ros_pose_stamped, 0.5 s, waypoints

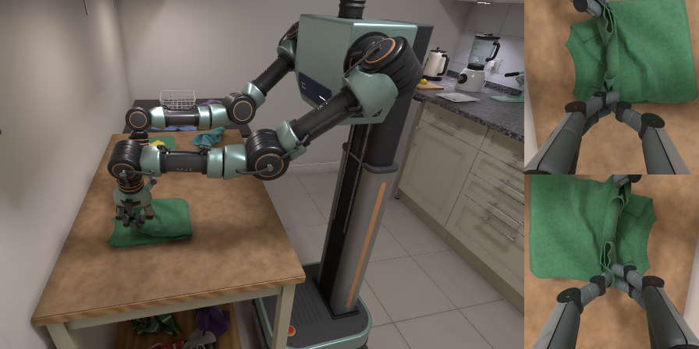R 641 -70 74, 8 28 -96, 98 16 12, 0, tips 0 -6 146, 12 7 148, -12 12 145. L 642 73 74, 6 -28 -96, -98 18 -12, 0, tips 0 2 144, 12 3 144, -12 -7 146. Base. Camera 511 804 632, -25 -83 -50, -96 26 5
right_pose: {position: {x: 0.6413, y: -0.0702, z: 0.0736}, orientation: {x: -0.635, y: -0.759, z: -0.132, w: 0.060}}
right_gripper: {position: 0.0000}
right_thumb: {thumb_x: 0.0000, thumb_y: -0.0058, thumb_z: 0.1457}
right_index: {index_x: 0.0115, index_y: 0.0074, index_z: 0.1483}
right_middle: {middle_x: -0.0115, middle_y: 0.0119, middle_z: 0.1453}
left_pose: {position: {x: 0.6417, y: 0.0731, z: 0.0741}, orientation: {x: 0.628, y: -0.765, z: 0.128, w: 0.064}}
left_gripper: {position: 0.0000}
left_thumb: {thumb_x: 0.0000, thumb_y: 0.0024, thumb_z: 0.1442}
left_index: {index_x: 0.0115, index_y: 0.0028, index_z: 0.1445}
left_middle: {middle_x: -0.0115, middle_y: -0.0071, middle_z: 0.1464}
base: {forward: 0.0000, left: 0.0000, turn_left: 0.000}

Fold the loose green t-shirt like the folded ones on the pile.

right_pose: {position: {x: 0.6597, y: -0.0725, z: 0.0595}, orientation: {x: -0.632, y: -0.760, z: -0.142, w: 0.050}}
right_thumb: {thumb_x: 0.0000, thumb_y: 0.0074, thumb_z: 0.1393}
right_index: {index_x: 0.0115, index_y: -0.0075, index_z: 0.1420}
right_middle: {middle_x: -0.0115, middle_y: 0.0071, middle_z: 0.1436}
left_pose: {position: {x: 0.6598, y: 0.0717, z: 0.0601}, orientation: {x: 0.626, y: -0.765, z: 0.140, w: 0.053}}
left_thumb: {thumb_x: 0.0000, thumb_y: -0.0214, thumb_z: 0.1283}
left_index: {index_x: 0.0115, index_y: 0.0186, index_z: 0.1344}
left_middle: {middle_x: -0.0115, middle_y: 0.0156, middle_z: 0.1349}
base: {forward: -0.0002, left: 0.0000, turn_left: 0.000}
